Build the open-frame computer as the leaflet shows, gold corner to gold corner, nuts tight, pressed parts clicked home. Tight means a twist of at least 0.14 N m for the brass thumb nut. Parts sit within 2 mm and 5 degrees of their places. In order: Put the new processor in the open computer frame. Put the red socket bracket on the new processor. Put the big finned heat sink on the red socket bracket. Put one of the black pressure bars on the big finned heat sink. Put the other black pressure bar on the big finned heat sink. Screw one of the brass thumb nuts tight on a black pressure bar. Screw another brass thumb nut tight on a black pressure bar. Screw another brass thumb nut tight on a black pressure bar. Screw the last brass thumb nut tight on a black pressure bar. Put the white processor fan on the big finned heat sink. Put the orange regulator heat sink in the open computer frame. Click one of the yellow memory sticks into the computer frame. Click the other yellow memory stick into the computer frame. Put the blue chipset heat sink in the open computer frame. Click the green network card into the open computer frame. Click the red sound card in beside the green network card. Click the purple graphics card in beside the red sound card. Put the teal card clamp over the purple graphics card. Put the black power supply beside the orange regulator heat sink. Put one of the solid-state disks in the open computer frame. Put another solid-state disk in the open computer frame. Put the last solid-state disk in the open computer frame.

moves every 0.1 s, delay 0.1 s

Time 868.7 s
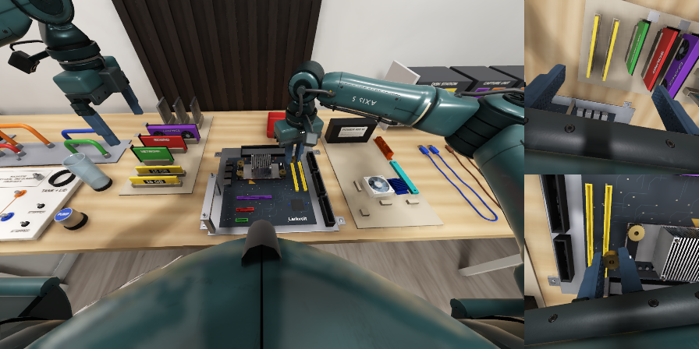C550 R524593344502600499406501466018e590541309 L423562341500600500499500600110e381524282 E500550

R488508506500494500500
R494505503
R498501501
hold
hold
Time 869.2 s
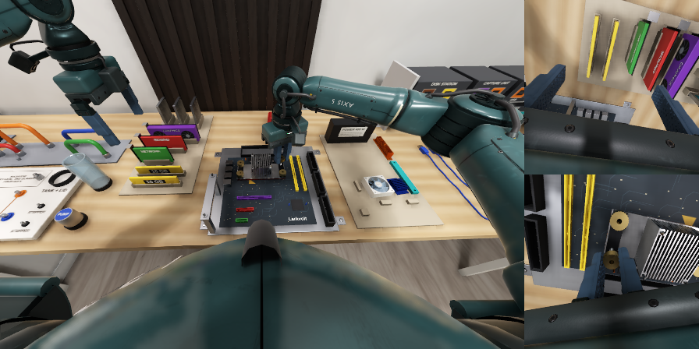C550 R518596347501600500410501456018e584542312 L423562341500600500499500600110e381524282 E500550

R500502499
R501505499500499500500
R501507500
R500507500
R500505500
hold
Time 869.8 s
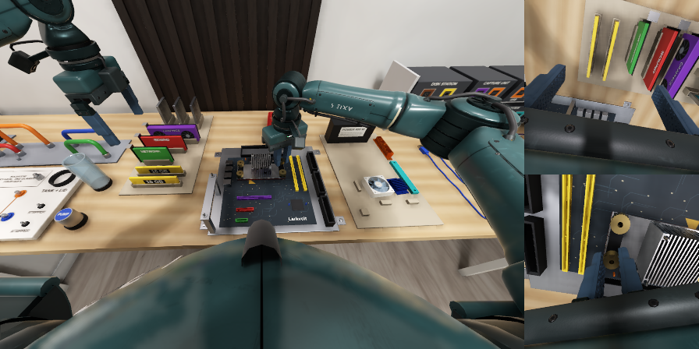C550 R518599347501600499410501456018e584543312 L423562341500600500499500600110e381524281 E500550

hold
R500500500500523500500
R500500500500545500500
R500500500500553500500
R500500500500553500500
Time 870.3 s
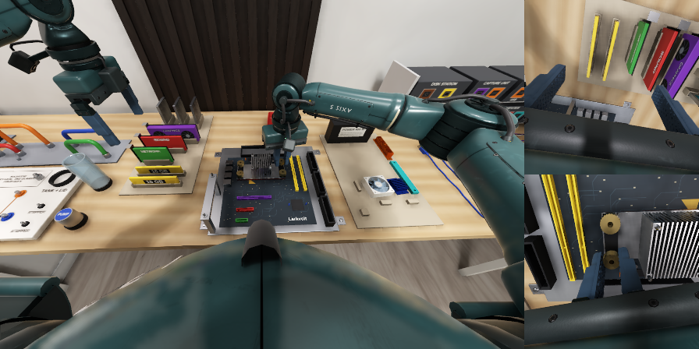C550 R518599347501600500401501488018e584544312 L423562341500600500499500600110e381524282 E500550

R500500500500553500500
R500500500500553500500
R500500500500554500500
R500500500501554500500
R500500500501553500500e500500500
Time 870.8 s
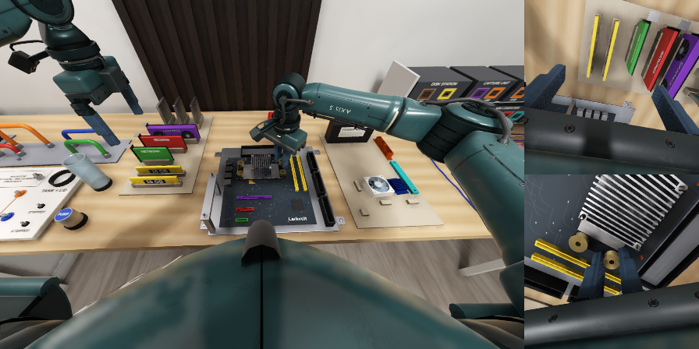C550 R518599347501600499438502578018e584545312 L423562341500600500499500600110e381524282 E500550

R500500500500553501500
R500500500500553501500
R500500500500553500500
R500500500500554500500
R500500500500554500500
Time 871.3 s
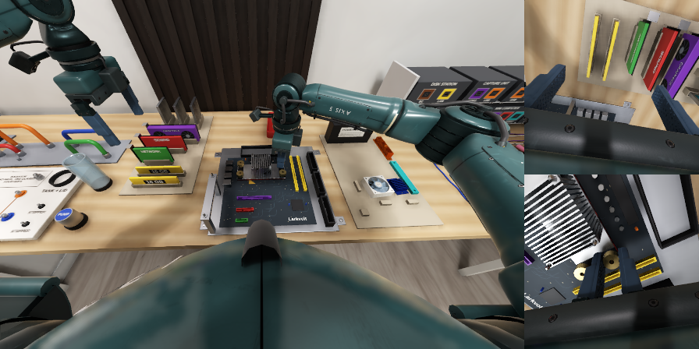C550 R518599347501600499533500594018e584547311 L423562341500600500499500600110e381524281 E500550

R500500500500553500500
R500500500500553500500
R500500500500553500500
R500500500500553500500
R500500500500554500500
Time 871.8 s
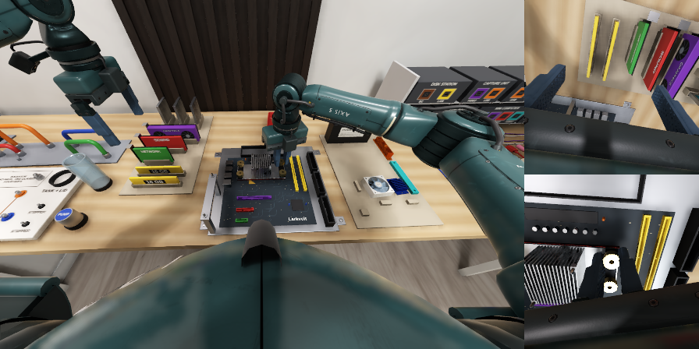C550 R518599347501600499598499521018e584549311 L423562341500600500499500600110e381524281 E500550

R500500500500554500500
R500500500500553500500
R500500500500553500500
R500499500500554500500e499502500
R500499500500554500500
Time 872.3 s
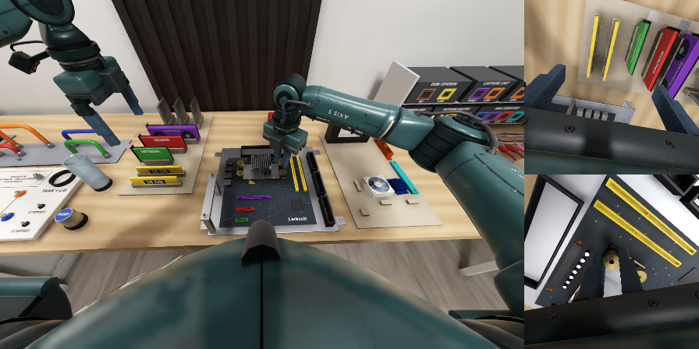C550 R518599347501600499569499428018e583551311 L423562341500600500499500600110e381524281 E500550

R500499500500553500500
R500499500500550500500
R500499500500531500500
hold
hold
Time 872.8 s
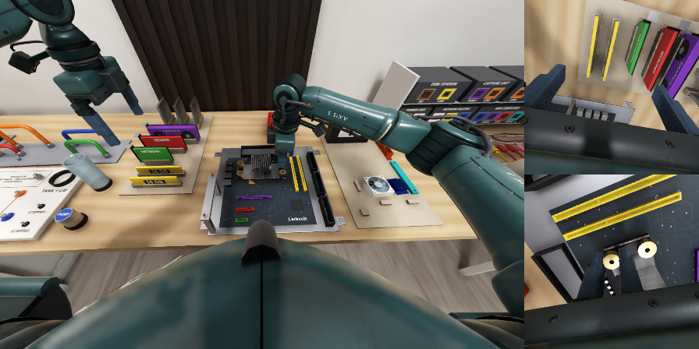C550 R518599346501600499489499401018e583553311 L423562341500600500499500600110e381524281 E500550

R500499500500500500500
R500499500500501500510
R500499500500500500507
hold
R500501500500500500500
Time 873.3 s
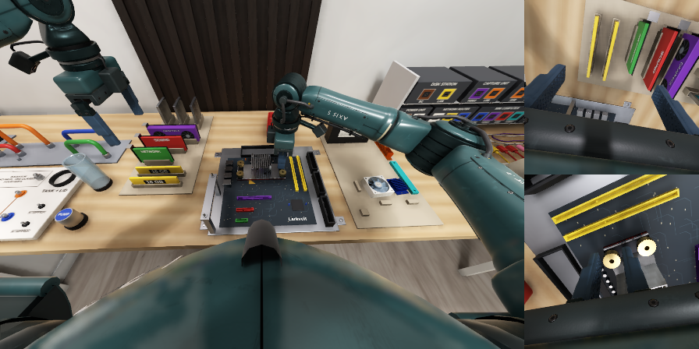C550 R518599347501600499488499401025e583553311 L423562341500600500499500600110e381524282 E500550

hold
hold
R500500500500496500500
R500500500500478500500
R500500501500458500500
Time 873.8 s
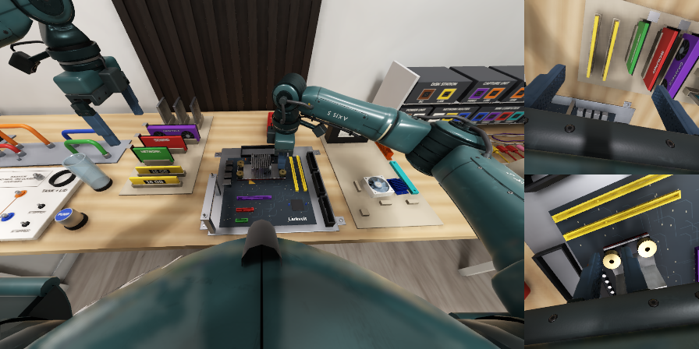C550 R518599347501600499495499400025e583553311 L423562341500600500499500600110e381524282 E500550

R500500500500449500500
R500500500500447500500
R500500500500447500500
R500500500500447500500
R500500500500447500500
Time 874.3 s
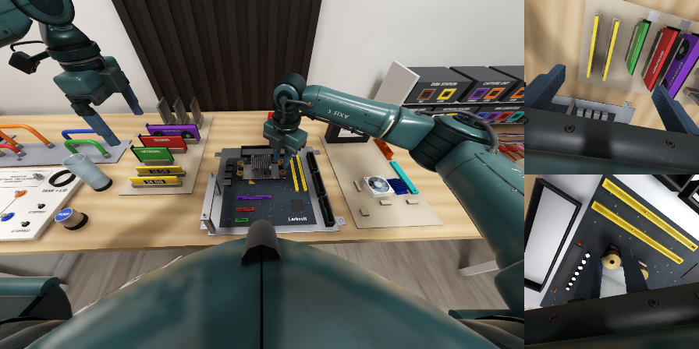C550 R518599347501600499579499439025e583550311 L423562341500600500499500600110e381524282 E500550

R500500500500447500500
R500500500500447500500
R500500500500447500500
R500500500500447500500
R500500500500447500500
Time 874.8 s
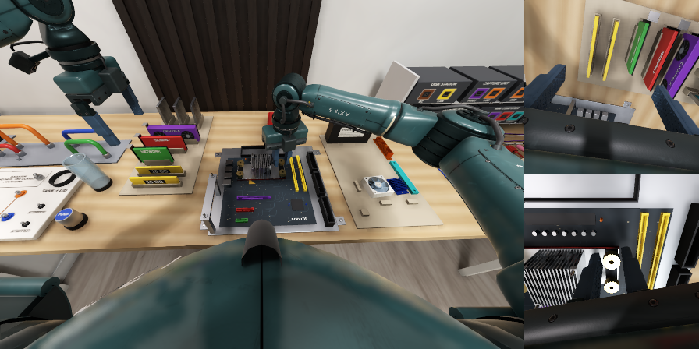C550 R518599347501600499594499535025e583548311 L423562341500600500499500600110e381524282 E500550

R500500500500447500500
R500500500500447500500
R500500500500447500500
R500500500500447500500
R500500500500447500500
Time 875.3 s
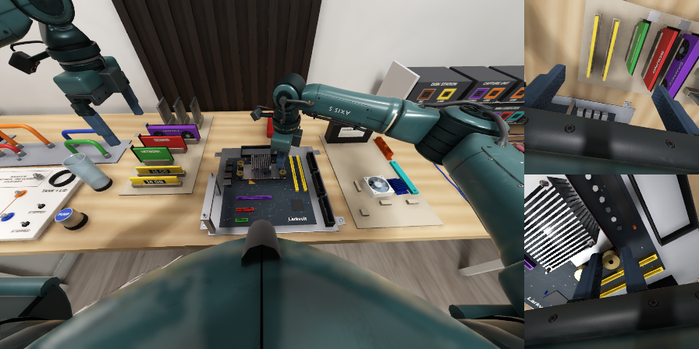C550 R518599347501600499520500598025e584546311 L423562341500600500499500600110e381524282 E500550

R500500500500447500500
R500500500500447500500
R500500500500447500500
R500500500500447500500
R500500500500447500500
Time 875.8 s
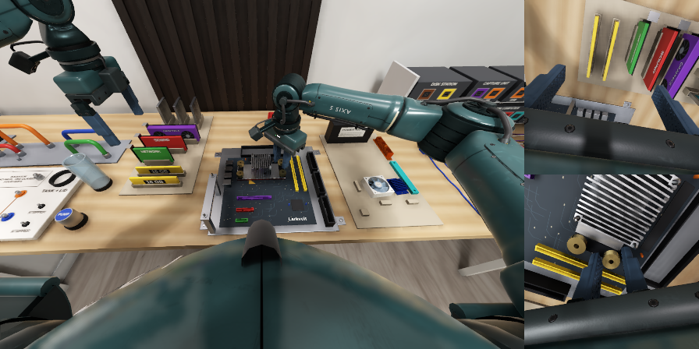C550 R518599347501600500427501569025e584545312 L423562341500600500499500600110e381524282 E500550

R500500500500448500500
R500500500500448500500
R500500500500447500500
R500500500500447499500
R500500500500447499500
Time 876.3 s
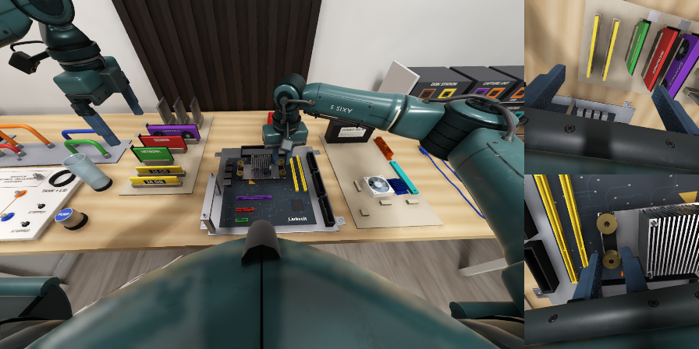C550 R518599347501600500403501475025e584544312 L423562341500600500499500600110e381524282 E500550

R500500500500450500500
R500500500500469500500
hold
hold
R500500500500500500487
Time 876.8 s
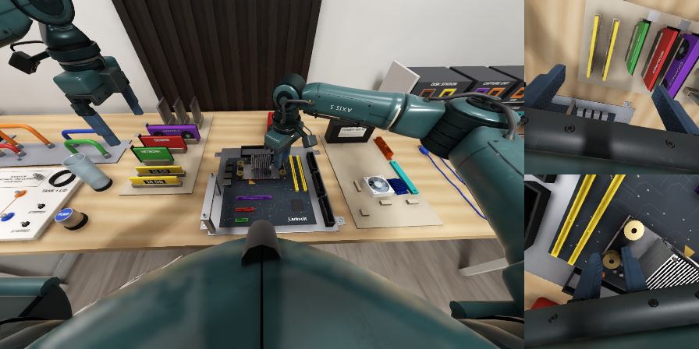C550 R518599347501600500432500426025e584543312 L423562341500600500499500600110e381524282 E500550

hold
hold
hold
R500500500500504500500
R500500500500523500493
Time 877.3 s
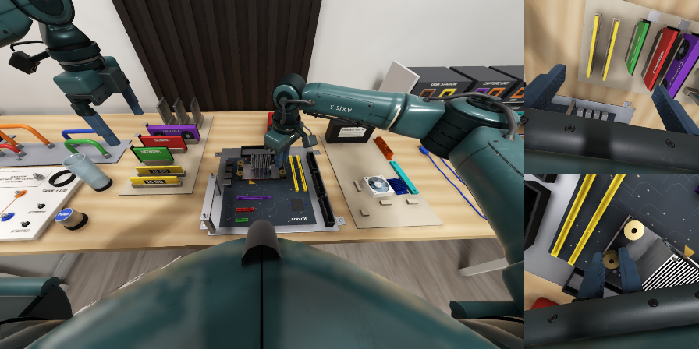C550 R518599347501600500432500427018e584543312 L423562341500600500499500600110e381524282 E500550

R500500500500543500504
R500500500500551500500
R500500500500553500500
R500500500500553500500
R500500500500553500500
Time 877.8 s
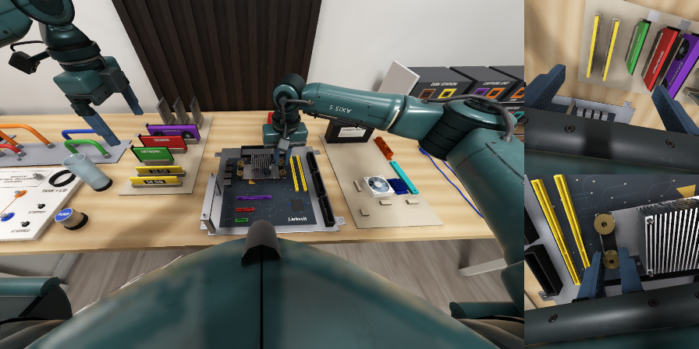C550 R518599347501600499400501502018e584544312 L423562341500600500499500600110e381524282 E500550

R500500500500553500500
R500500500500553500500
R499500500500553500500
R499500500501553500500
R499500500501553500500
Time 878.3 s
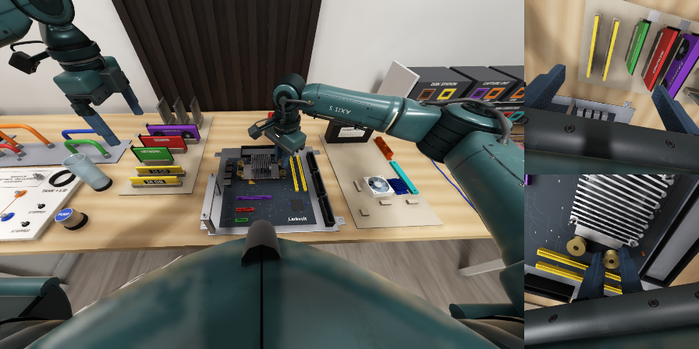C550 R518599347501600499448501586018e584545312 L423562341500600500499500600110e381524282 E500550

R499499500500554501500
R499499500500553501500
R499499500501553500500
R499499500501553500500e500500500
R499499501500554500500
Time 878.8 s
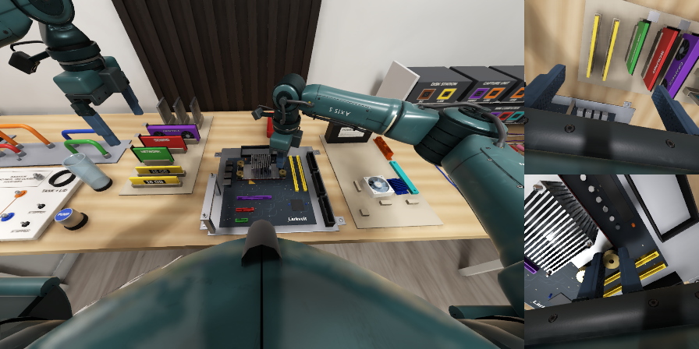C550 R518599347501600499546500589018e584547311 L423562341500600500499500600110e381524281 E500550

R499499501500553500500
R500499501501553500500
R500499501501553500500
R500499501501553500500
R500499501501554500500
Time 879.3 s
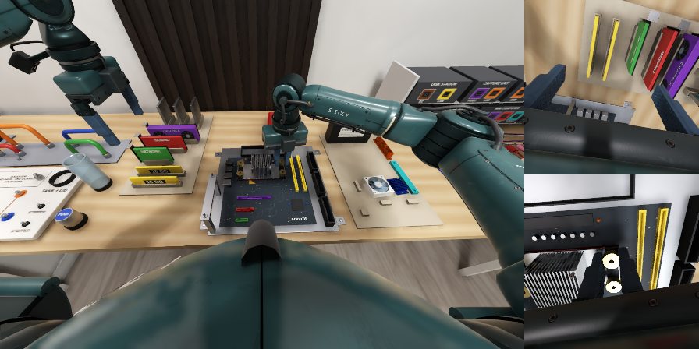C550 R518599346501600499600499508018e583548311 L423562341500600500499500600110e381524282 E500550

R500499501501554500500
R500499501501553500500
R500499501500553500500
R500499501500553500500
R500499501501554500500
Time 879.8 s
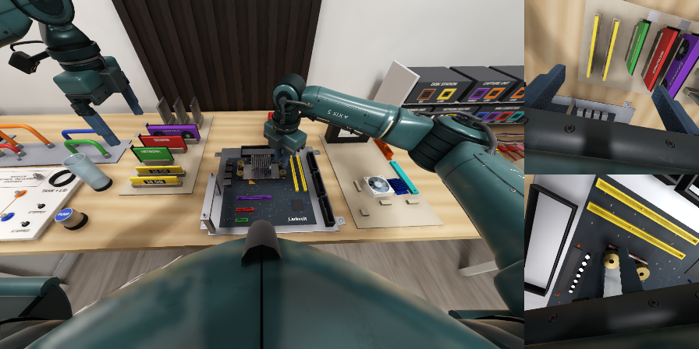C550 R518600346501600499559498420018e583551311 L423562341500600500499500600110e381524282 E500550

R500499501501554500500
R500499501500550500500e500500500
R500499501500531500500
hold
hold
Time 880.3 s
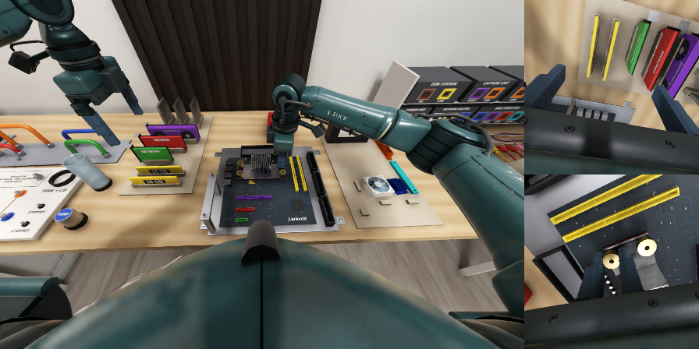C550 R518599347501600499485499401018e583552311 L423562341500600500499500600110e381524282 E500550

hold
R500499501501500500510
R500499501501500500507
hold
hold
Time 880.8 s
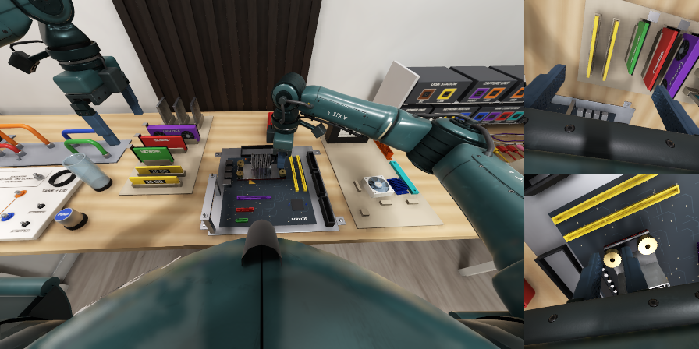C550 R518599347501600500485500401025e583552311 L423562341500600500499500600110e381524282 E500550

R501500499499488500500
R501500499499466500500
R500500500500451500500
R499500500500447500500
R500500500500447500500
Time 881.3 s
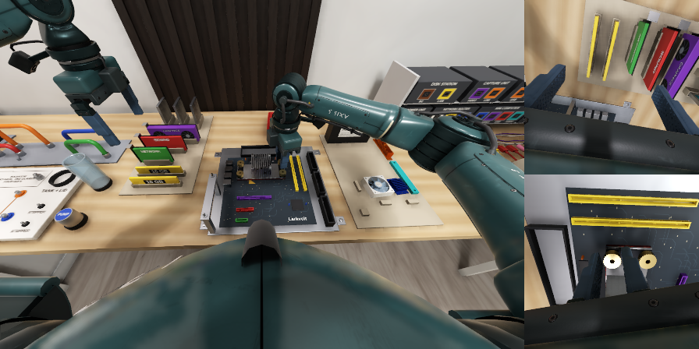C550 R518599347501600499538499408025e583551311 L423562341500600500499500600110e381524282 E500550

R500500500500447500500
R500500500500446500500
R500500500500447500500
R500500500500447500500
R500500500500447500500
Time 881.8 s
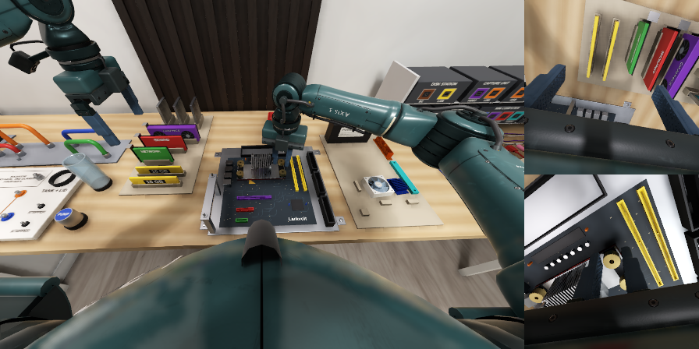C550 R518599347501600499599499483025e583548311 L423562341500600500499500600110e381524282 E500550

R500500500500447500500
R500500500500447500500
R500500500500446500500
R500500500500446500500
R500500500500447500500
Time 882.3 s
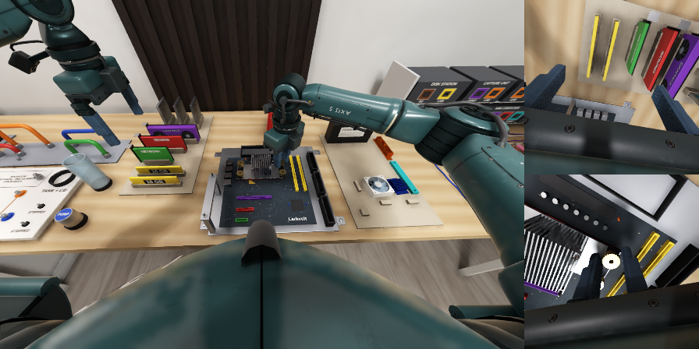C550 R518599347501600499566500575025e584547311 L423562341500600500499500600110e381524282 E500550

R500500500500447500500
R500500500500447500500
R500500500500447500500
R500500500500447500500
R500500500500447500500
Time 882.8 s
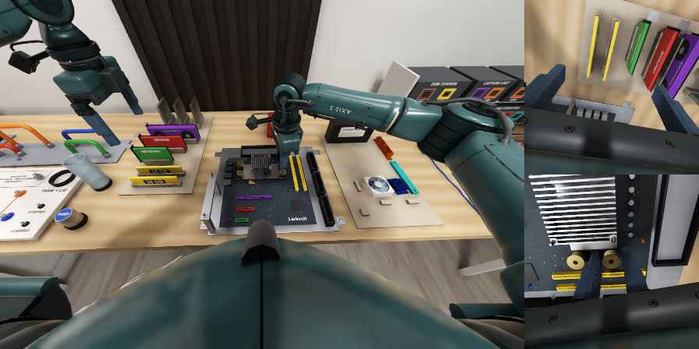C550 R518599347501600500471501596025e584545312 L423562341500600500499500600110e381524282 E500550

R500500500500447500500
R500500500500446500500
R500500500500447500500
R500500500500447500500
R500500500500447499500
